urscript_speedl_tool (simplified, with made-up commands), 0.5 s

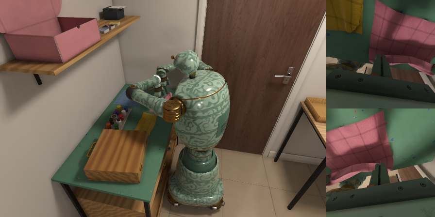R 16 893 1427, 23 97 -6, 27 -1 96, 2. L -28 893 1264, 23 97 -5, 26 -1 97, 3. Base. Camera 1750, -1 60 80, 100 2 0

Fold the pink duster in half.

right: speedl(in_tool([0.082, -0.002, -0.008, -0.01, 0.39, -0.01]), a=5)
right: rq_move(255)
left: speedl(in_tool([0.082, 0.008, -0.011, 0.00, 0.37, 0.00]), a=5)
left: rq_move(243)
set_base([0.000, 0.000, 0.000])
